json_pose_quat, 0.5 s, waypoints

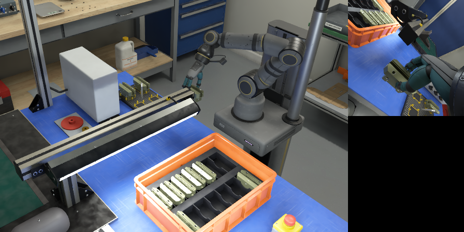R 305 -115 193, 0 1 -100, 100 -1 0, 35, tips 13 16 105, 18 64 105, 4 64 105. Base. Camera 1278 831 1051, -55 -59 -59, -75 66 3
{"arm": {"position": [0.305, -0.115, 0.193], "rotation": [0.005, -0.710, -0.704, -0.002], "gripper": 0.035, "thumb": [0.013, 0.016, 0.105], "index": [0.018, 0.064, 0.105], "middle": [0.004, 0.064, 0.105]}, "base": [0.000, 0.000, 0.000]}

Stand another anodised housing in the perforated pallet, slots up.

{"arm": {"position": [0.308, -0.325, 0.137], "rotation": [0.001, -0.712, -0.703, 0.004], "gripper": 0.020, "thumb": [0.015, 0.044, 0.096], "index": [0.017, 0.044, 0.100], "middle": [0.004, 0.053, 0.102]}}
